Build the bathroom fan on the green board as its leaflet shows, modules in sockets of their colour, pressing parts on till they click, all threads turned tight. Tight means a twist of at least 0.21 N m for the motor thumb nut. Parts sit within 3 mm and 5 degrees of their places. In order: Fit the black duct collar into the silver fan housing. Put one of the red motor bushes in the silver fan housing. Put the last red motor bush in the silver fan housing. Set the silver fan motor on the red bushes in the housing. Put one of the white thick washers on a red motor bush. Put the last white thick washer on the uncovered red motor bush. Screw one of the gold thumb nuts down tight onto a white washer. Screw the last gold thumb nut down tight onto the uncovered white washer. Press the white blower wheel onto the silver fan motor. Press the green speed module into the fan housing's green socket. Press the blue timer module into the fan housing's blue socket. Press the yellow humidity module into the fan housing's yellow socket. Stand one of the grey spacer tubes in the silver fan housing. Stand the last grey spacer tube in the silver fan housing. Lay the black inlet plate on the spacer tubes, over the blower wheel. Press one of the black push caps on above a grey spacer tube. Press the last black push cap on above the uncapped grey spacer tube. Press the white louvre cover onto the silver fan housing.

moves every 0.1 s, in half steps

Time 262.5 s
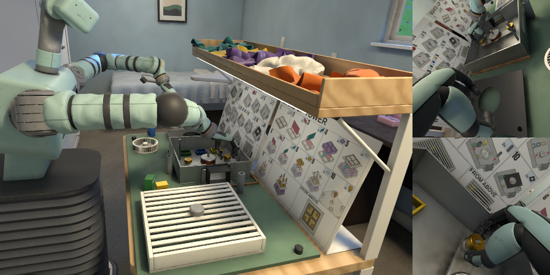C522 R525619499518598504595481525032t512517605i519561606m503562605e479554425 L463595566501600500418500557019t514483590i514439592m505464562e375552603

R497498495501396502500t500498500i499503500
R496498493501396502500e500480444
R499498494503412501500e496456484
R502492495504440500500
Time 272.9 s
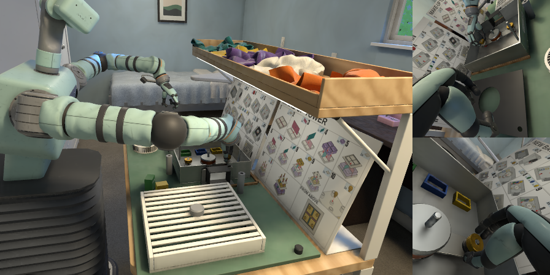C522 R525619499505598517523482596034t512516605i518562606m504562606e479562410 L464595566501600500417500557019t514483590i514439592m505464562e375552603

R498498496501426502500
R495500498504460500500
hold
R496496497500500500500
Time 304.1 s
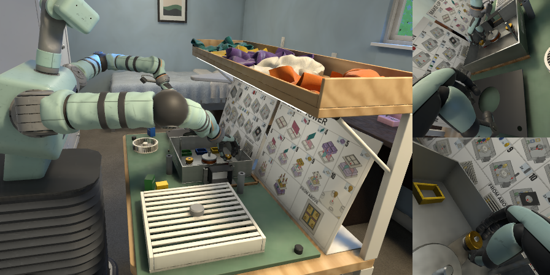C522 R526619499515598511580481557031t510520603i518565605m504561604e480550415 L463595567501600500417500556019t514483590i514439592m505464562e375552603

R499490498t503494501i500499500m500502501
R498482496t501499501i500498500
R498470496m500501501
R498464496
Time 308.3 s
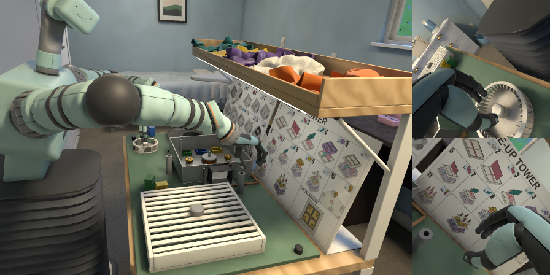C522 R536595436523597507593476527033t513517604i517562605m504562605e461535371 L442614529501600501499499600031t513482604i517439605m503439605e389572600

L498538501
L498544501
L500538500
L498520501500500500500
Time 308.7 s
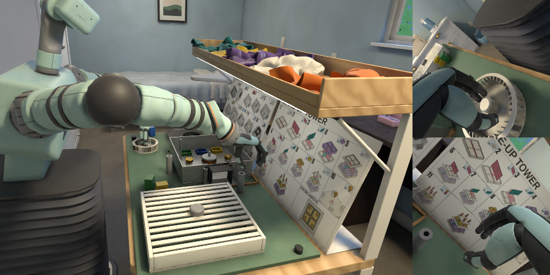C522 R536595437523597507593476527033t513517604i517562605m504562605e461535371 L442623530500600500499500600031t513482604i517439605m503439605e389577600

R497496499 L497504499
hold
hold
Lt500498500i500502500m500503500
Lt500492500i500508500m500508500
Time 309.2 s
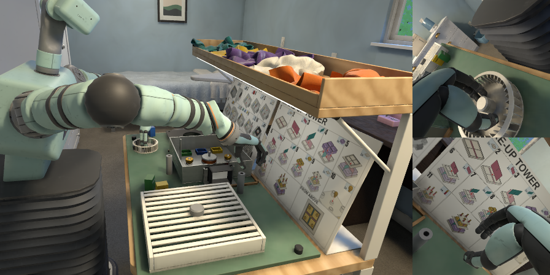C522 R536595436523597507593476527033t513517604i517562605m504562605e461535370 L442624530500600500499500600031t513482604i517439605m503439605e388578599

Lt500493500m500506500
Lt500494499i500503499m500502499
Lt501487497i500507498m500504499
Lt502482494i500510497m500506498
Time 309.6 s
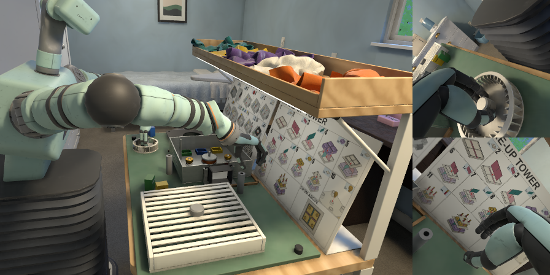C522 R536595436523597507593476527033t513517604i517562605m504562605e461535370 L442624530500600500499500600017t513474604i517445605m503445605e388578599

Lt501491498i500507499m500504499
Lt500491497i500507498
Lt500490497i499508498m501504499
Lt501488496i499509497m501506498
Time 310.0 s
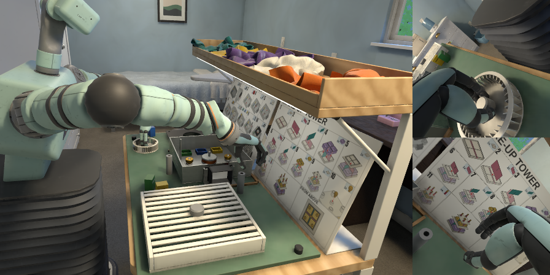C522 R536595436523597507593476527033t513517604i517562605m504562605e461535370 L442624530500600500499500600014t513473604i518447605m503446605e388578599

hold
L497492499
L501468497500498500500
L506440495
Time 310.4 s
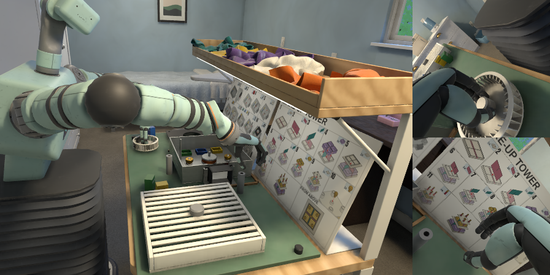C522 R536595437523597507593476527033t513517604i517562605m504562605e461535370 L442619529500600500498500600014t513473604i518447605m504446605e389576600

L525416487500492500500
L546404476500484500500
L568418462500476500500
L587438455499468498500
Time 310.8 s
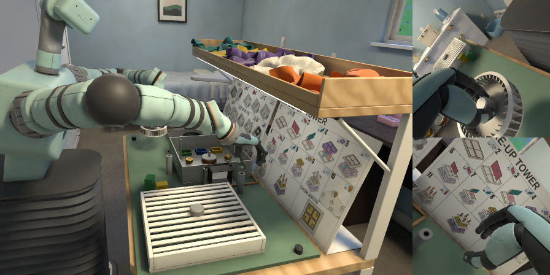C522 R536595436523597506593476527033t513517604i517562605m504562605e461535371 L454602523500600501484499599014t513473604i518447605m504446605e400568598

L598458449499466498500t501486495i500510497m500506498
L603474447499464498500t501483494i500511496
L606486445499462498500t501482493i499512496m500507497
L606494443499462498500
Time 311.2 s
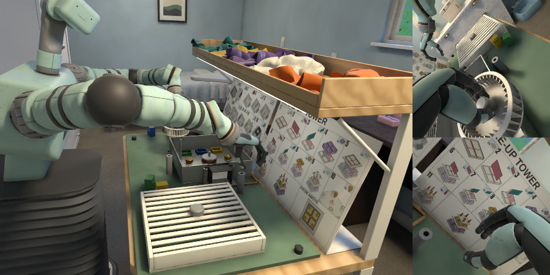C522 R537595436523597506593476527033t513517604i517562605m504562605e461535370 L477597511499600500458499591013t513473604i518447605m503446605e419566587

L606498445501462497500t501482493i499512496m501508497
L605502446500462496500
L601514447500462496500
L592528452500466496500
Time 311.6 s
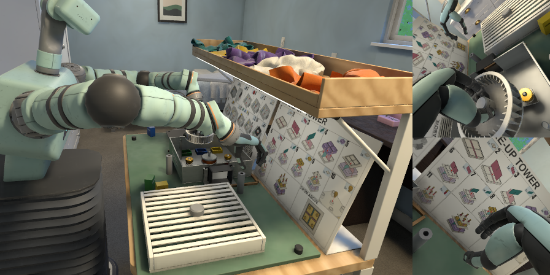C522 R537595436523597507593476527033t513517604i517562605m504562605e461535370 L500599499498600500435499576013t513473604i518447605m504446605e434565571

L564542467500476496500
L534546482500488496500
L512530496
L501510502501498497500
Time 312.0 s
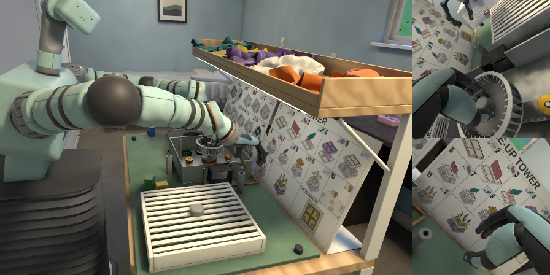C522 R537595436523597507593476527033t513517604i517562605m504562605e461535370 L508607495500600500429500570013t513473604i518447605m504446605e439569562

hold
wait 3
L496498502
hold
hold
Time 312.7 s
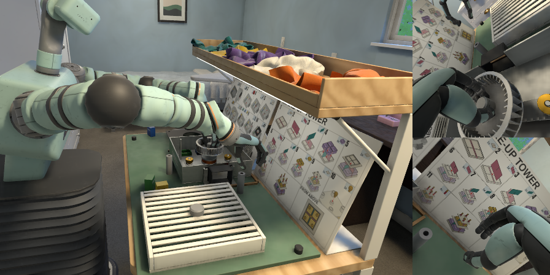C522 R537595436523597507593476527033t513517604i517562605m504562605e461535370 L508607495500600501428500570013t513473604i518447605m504446605e439570562

L496496502
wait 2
L496498502499500498500
L496498502496500497500
L496500502496500497500
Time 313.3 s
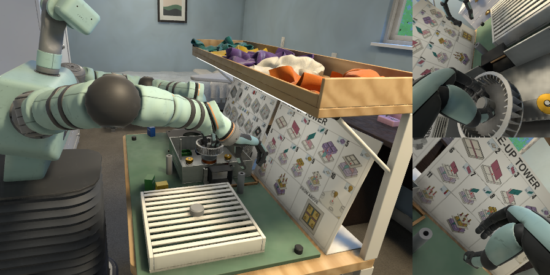C522 R537595436523597507593476527033t513517604i517562605m504562605e461535370 L507607495501600500428501570013t513473604i518447605m504446605e438570563

L496504502
L496506502
L496506500
L497508499
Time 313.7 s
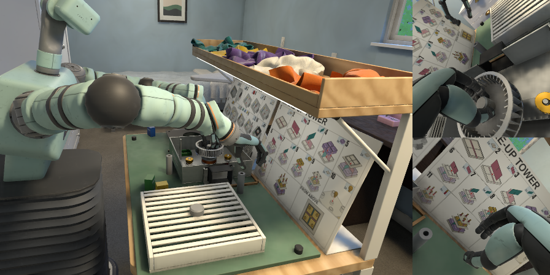C522 R537595436523597507593476527033t513517604i517562605m504562605e461535370 L507609495502600499428502570013t513473604i518447605m504446605e438572563

L498508501
L496506502
L496506502
L498506501t502482494m500509496
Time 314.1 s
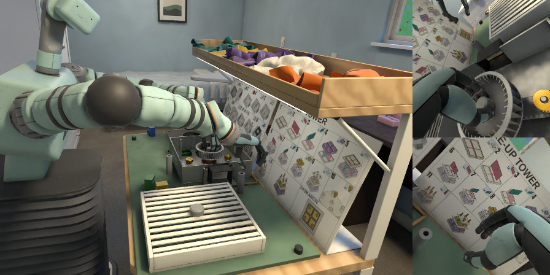C522 R537595436523597507593476527033t513517604i517562605m504562605e461535370 L507612495501600499428502570013t513473604i518447605m504446605e437573563

L498506501
L496508500
L496508500t502485495i499510497m500507497
L496508502t501487496i499508498
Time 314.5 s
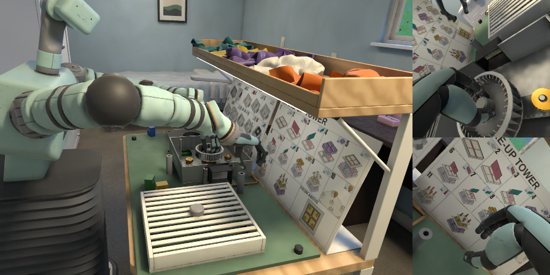C522 R536595436523597507593476527033t513517604i517562605m504562605e461534370 L507613495502600499428502570013t513473604i518447605m503447604e437574563

L496512502t501485495i499510497
L498516501t502483494i499512496m501508497
L498518501t502482494
L497520504t502482493
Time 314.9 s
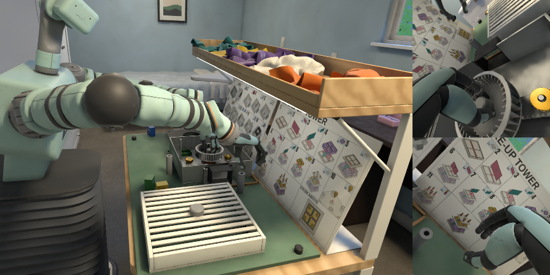C522 R536595436523597507593476527033t513517604i517562605m504562605e461535371 L507614495502600499429502570013t513473604i517448605m504447604e437575563

L497524504t502481493m500506499
L499526503
hold
hold
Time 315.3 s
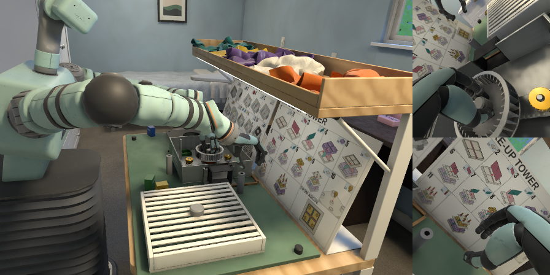C522 R536595436523597507593476527033t513517604i517562605m504562605e461535371 L507614495502600499429502570013t512472603i517448605m503446605e437575562

L500524504
hold
R501500502 L501500502
hold
hold
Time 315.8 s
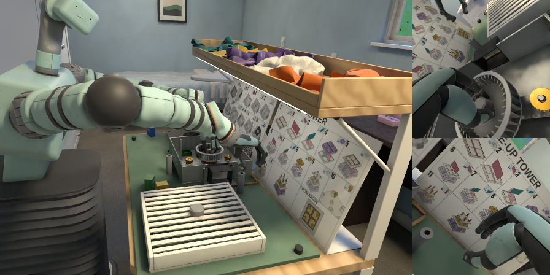C522 R537596436523597507593476527033t513517604i517562605m504562605e461535371 L507614495501600499429502570013t513473604i517449605m503447605e438575562

hold
Lt501480492
hold
L498496501
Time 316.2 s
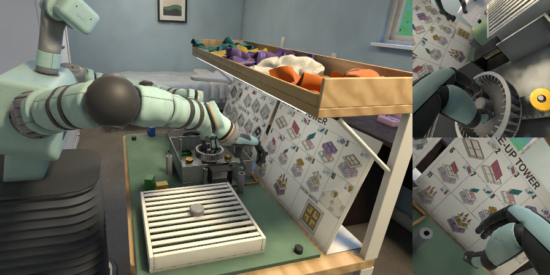C522 R536595436523597507593476527033t513517604i517562605m504562605e461535370 L507614495502600499429502570013t513473604i517449605m503447605e437575562

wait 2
L498498501
L497496499
hold
L498496501
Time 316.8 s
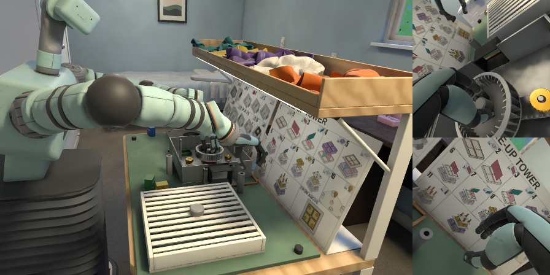C522 R536595436523597507593476527033t513517604i517562605m504562605e461535370 L507614495502600499428502570013t512473604i517448605m503446605e437574563

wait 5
Lt502484494i500508497m501506497
L498500501t501494498i500503499m500502499
L497502504t500501500i500499500m500499500
L497502504t500501500
Lt500502500i500499500m500498500
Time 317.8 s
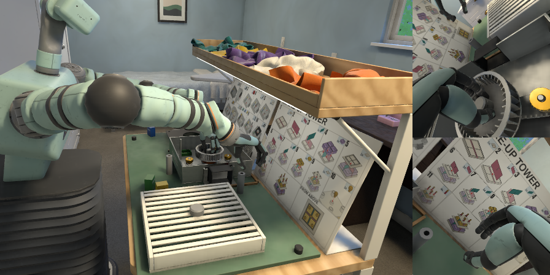C522 R536595436523597507593476527033t513517604i517562605m504562605e461535370 L507614495502600499428502570016t513474604i517446605m503445606e437575563

Lt500502500i500498500m500498500
Lt500506500i500495500m500495500
R498496501 Lt500513501i500487500m500488500
Lt500518500i500487500m500484499
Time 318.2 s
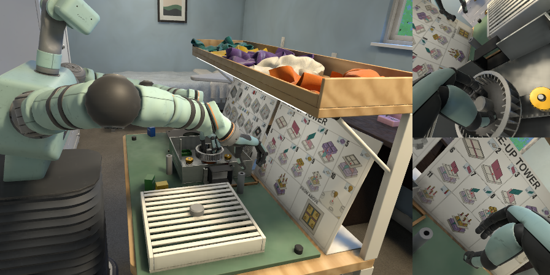C522 R536595436523597507593476527033t513517604i517562605m504562605e461535370 L507614495502600499428502570029t513480604i517438605m503439605e437575563

Lt500519500i500491500m500486499
Lt500516500i500497500m500486500
Lt500517500m500484501
Lt500518500m501482501
Lt500519499m501481501
Lt500521499m500480501
Lt499522499m500478501
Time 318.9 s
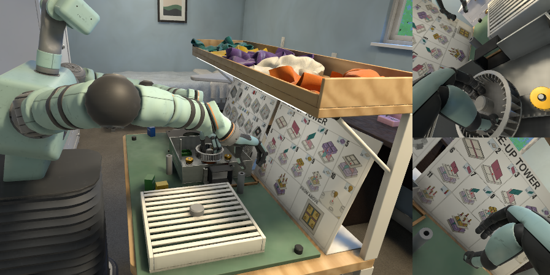C522 R536595436523597507593476527033t513517604i517562605m504562605e461535370 L507614495501600499428502569035t513483604i518432605m504439604e437575563

L497496499t499523498m500477500
L497476499t500524498m500476500
L496454497t500526497m500475499
L483450489502508499500t500521497i500501500m500483500
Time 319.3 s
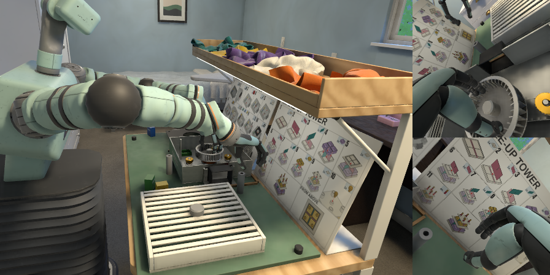C522 R537595436523597507593476527033t513517604i517562605m504562605e461535370 L507608494502600499429502570059t513497604i518432605m504420605e438572563

L469464475502516499500t500495500i500506500m500507500
L450478456500526500500t501476500i500511499m500519500
L433490440500536500500t501470499i500513498m500518499
L426498432501540502500t500503500i500494500m500499500
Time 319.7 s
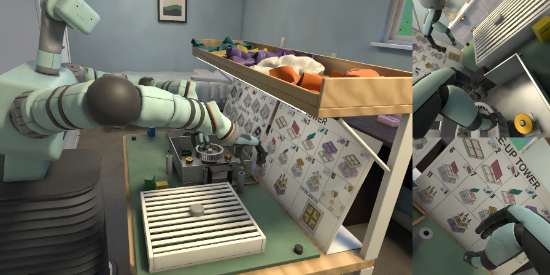C522 R536595436523597507593476527033t513517604i517562605m504562605e461535370 L495605484502600500446502584027t513479604i517443604m504436604e438571562

L422498428501542502500t499507501m500497501
L421498426501542502500i500490501
L421498426499544503500t500502500
L421496426499544503500
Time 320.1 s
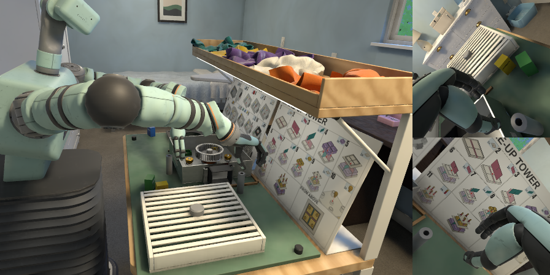C522 R536595436523597507593476527033t513517604i517562605m504562605e461535370 L479605468501600500475501597044t512489605i518432605m504432605e441572556

L421498426501542502500
L423504430501540502500
L428510436500538500500
L446520453500528500500
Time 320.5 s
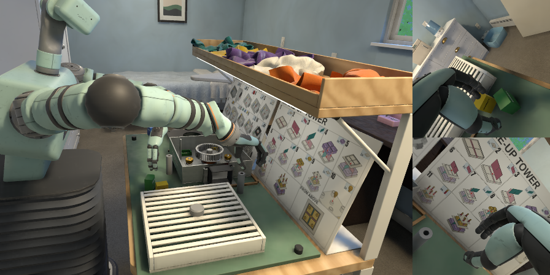C522 R537595436523597507593476527033t513517604i517562605m504562605e461535370 L463607453501600500504499600045t513489605i518432605m504432605e444574546

L467528472500516500500
L485520488498508501500
hold
hold
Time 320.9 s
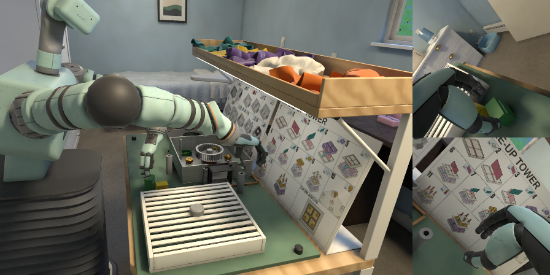C522 R537595436523597507593476527033t513517604i517562605m504562605e461535371 L460611451501600500509500600045t513489605i518432605m504432605e444577543

hold
L497514504
L497532504
L497536504501498502500
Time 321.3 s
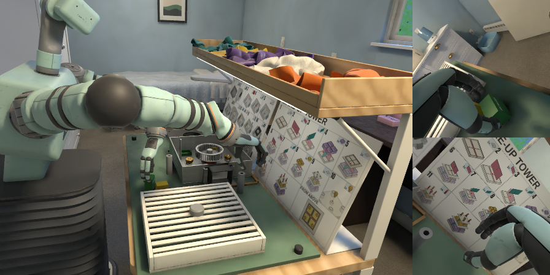C522 R537595436523597507593476527033t513517604i517562605m504562605e461535370 L460616451500600500509500600045t513489605i518432605m504432605e443580543

L498532501
L498516501
L496502502
hold
hold
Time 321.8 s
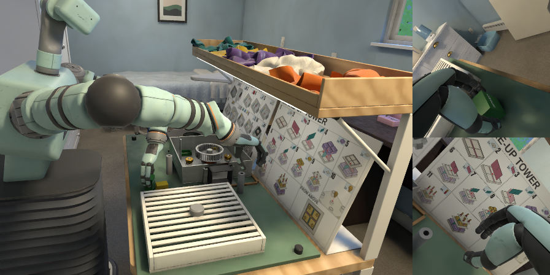C522 R537595436523597507593476527033t513517604i517562605m504562605e461535370 L460619451500600500508500600045t513489605i518432605m504432605e442582543

Lt500497500i500503500m500503500
Lt500491500i500508500m500509500
Lt500488500i500512500m500512500
Lt500494500i500506500m500506500
